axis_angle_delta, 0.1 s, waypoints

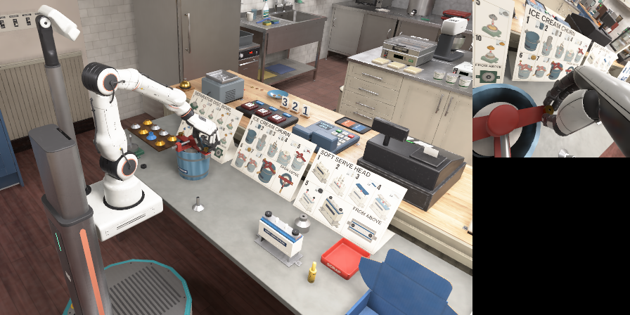R 507 -2 197, 0 0 -100, 76 -64 0, 15, tips 22 49 176, 34 86 177, 9 86 177, -14 57 90, -30 56 81. Base. Camera -504 -1229 1133, 60 60 -53, 72 -69 4

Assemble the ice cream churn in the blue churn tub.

position: 0.2 -0.1 0.2; rotation: 0.00 0.00 -1.00 6.5; gripper: 0.1; thumb: 0.2 2.8 -1.1; index: -0.3 -1.3 -0.5; middle: 0.0 -1.3 -0.6; ring: 0.0 0.0 -0.4; little: 0.1 0.1 -0.3
base: 0.0 0.0 0.0
